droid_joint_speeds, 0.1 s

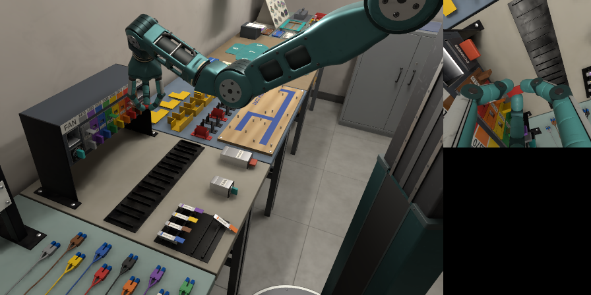R joints 30 43 68 -30 -83 -134, 542 -332 203, 1 -1 -100, -17 98 -1, 13, tips 0 -15 152, 12 7 152, -13 8 153. Torso joints 811. Base. Camera 395 551 684, -8 -81 -58, -100 4 7

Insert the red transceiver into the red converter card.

[-0.01, 0.02, -0.03, -0.01, 0.01, 0.01, 1.00, 0.000, 0.000, 0.000, 0.000, 0.000, 0.000, 0.000, 0.000, 0.000, 0.000, 0.000, 0.000, 0.00]
